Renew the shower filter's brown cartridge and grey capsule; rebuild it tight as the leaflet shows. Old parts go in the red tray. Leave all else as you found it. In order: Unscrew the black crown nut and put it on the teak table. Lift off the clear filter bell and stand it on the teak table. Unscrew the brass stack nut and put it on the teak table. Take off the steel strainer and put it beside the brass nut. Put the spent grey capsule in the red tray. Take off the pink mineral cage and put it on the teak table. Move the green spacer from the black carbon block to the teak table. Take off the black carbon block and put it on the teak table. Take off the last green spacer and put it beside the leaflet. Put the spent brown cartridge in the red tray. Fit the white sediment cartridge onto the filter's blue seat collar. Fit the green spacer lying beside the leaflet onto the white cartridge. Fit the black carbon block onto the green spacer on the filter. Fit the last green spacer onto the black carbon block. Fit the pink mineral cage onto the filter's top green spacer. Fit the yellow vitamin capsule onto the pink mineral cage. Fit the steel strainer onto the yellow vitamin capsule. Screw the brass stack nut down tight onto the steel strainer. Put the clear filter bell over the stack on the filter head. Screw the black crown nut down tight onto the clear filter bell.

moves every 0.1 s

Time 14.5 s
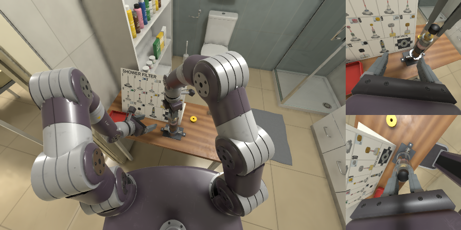C556 R502649354500600500554500416029e527547307 L472658348551561560576500435078e444553303 E500556

R501498499500441500500
R501498499500441500500
R501498500500441500500
R500498500500446499500
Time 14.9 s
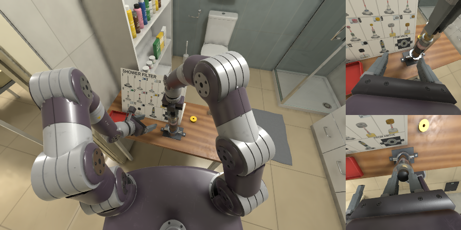C556 R502649354499600500599500489029e527547307 L472658348551561560576500435078e444553303 E500556

R500498500500466499500
R500498500500487500500
hold
hold
